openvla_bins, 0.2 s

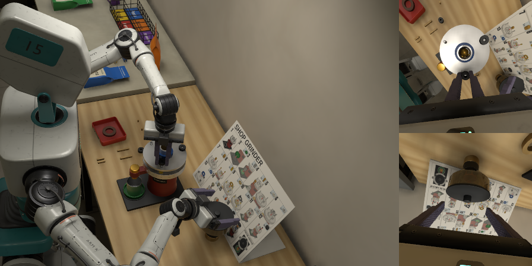R 80 252 1592, 62 9 78, -58 -62 53, 128. L -130 96 1618, -11 71 70, 99 10 6, 23. Base. Camera 1434, 12 -71 -70

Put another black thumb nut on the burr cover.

128 128 128 128 128 128 254 128 131 131 128 128 128 0 128 128 128
